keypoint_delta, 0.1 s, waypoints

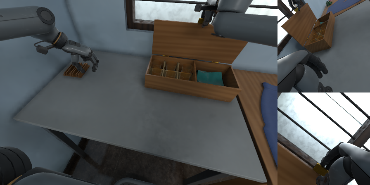R 293 200 599, 11 87 48, 20 -49 85, 18, tips 17 30 124, 25 64 125, 6 64 125, -13 41 67. L -234 354 454, 0 100 -1, -94 -1 -33, 31, tips 17 -23 123, 26 -70 125, 6 -70 125, -13 -41 67. Base. Head 12 49. Camera 508, 0 75 66, 100 0 0

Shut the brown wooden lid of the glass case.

R497502487501496507499500499t500500500i500500500m500500500r500500499 L500500500505500502497500499t500500500i500500500m500500500r500500500 B500500500 E500499
